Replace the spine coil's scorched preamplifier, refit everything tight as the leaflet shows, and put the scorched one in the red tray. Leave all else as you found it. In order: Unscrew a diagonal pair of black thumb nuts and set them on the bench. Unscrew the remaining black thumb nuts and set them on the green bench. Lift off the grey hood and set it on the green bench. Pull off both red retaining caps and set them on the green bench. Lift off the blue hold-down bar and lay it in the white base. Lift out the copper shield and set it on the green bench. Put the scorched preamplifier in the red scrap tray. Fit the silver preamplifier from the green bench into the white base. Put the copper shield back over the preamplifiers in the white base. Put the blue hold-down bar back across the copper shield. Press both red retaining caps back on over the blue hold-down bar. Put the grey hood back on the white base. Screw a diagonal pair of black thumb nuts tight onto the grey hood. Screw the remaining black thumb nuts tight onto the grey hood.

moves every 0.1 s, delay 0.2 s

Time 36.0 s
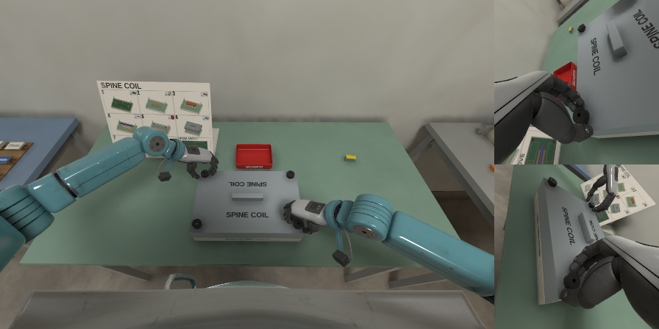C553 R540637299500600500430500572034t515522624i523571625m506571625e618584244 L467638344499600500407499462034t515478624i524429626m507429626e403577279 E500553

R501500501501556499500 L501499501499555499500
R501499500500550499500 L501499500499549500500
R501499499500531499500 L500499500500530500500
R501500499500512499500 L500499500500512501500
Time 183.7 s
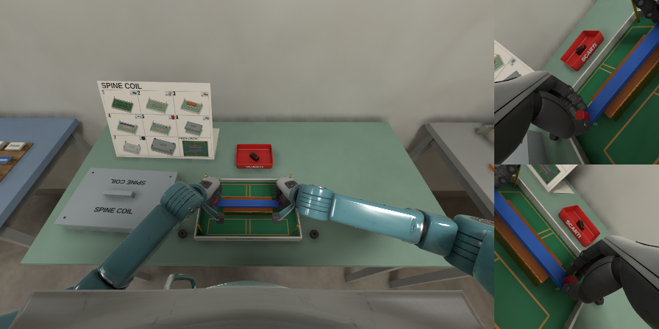C553 R532646322500600500480500598014t516531625i524559626m506560626e604585270 L476646323500600500479500402014t515469625i525441626m506439626e424606243 E500553

Rt502518494i498488496m499491496 Lt501488496
R501499500t501517494 L500499500t501487496i499508497m500508497
R501498500 L500498500
Rm500491496
L500498499t501485496m499509497
R500498500 Lt502483494i498509497m499510496
Lt502481494i497510497
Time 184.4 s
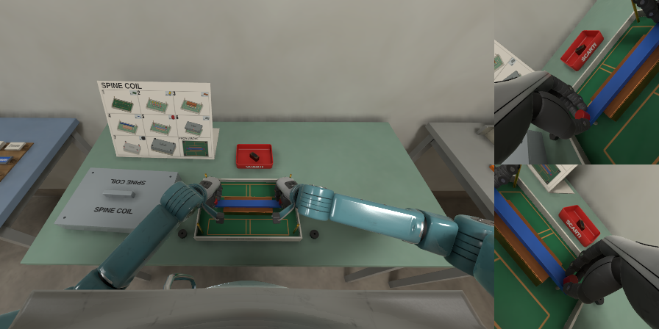C553 R532646322500600500480500598011t516533624i525557626m506560625e604585270 L476646322500600500479500402011t515467624i525441625m507440626e424606243 E500553

L500498500m499511495
hold
Rt501513496i498492497m499493497 Lt501486495i499508497m500508496
Rt500504499i499497499m500498499 Lt501495499i500503499m501503499
Rt500499500i500501500m500501500 Lt500501500i500499500m501499500
Rt500499500i500501500m500501500 Lt500501500i500498500m500498500
